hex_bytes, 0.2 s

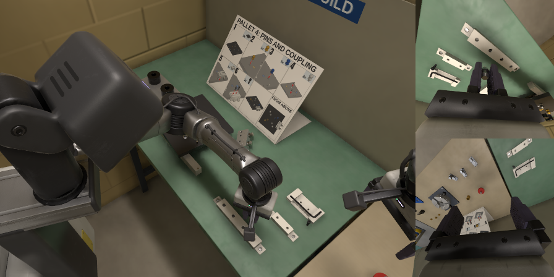R 317 501 228, 0 100 0, -26 0 96, 94. L 116 744 366, 1 100 0, -91 0 42, 15. Base. Camera 847, 0 77 64, 100 0 0

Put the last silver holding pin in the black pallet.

80080080080080080000064B98F7F08068065F6FFF800800800
